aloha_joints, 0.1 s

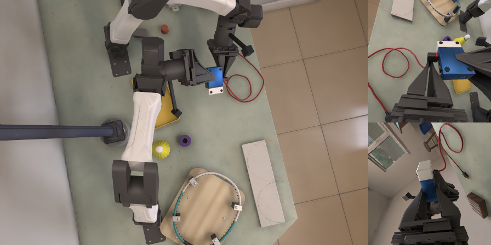R joints 74 25 91 18 153 -25, 340 84 170, 95 6 -32, -31 39 -86, 24. L joints 9 28 88 77 41 91, 387 90 135, -27 -72 -64, -96 14 24, 5. Camera 214 -108 976, 3 10 -100, 98 -21 1
[0.154, 0.489, 1.541, 1.349, 0.714, 1.583, 0.06, 1.284, 0.433, 1.586, 0.317, 2.668, -0.439, 0.32]

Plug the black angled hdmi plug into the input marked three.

[0.164, 0.511, 1.500, 1.349, 0.718, 1.551, 0.00, 1.273, 0.433, 1.585, 0.318, 2.668, -0.446, 0.18]
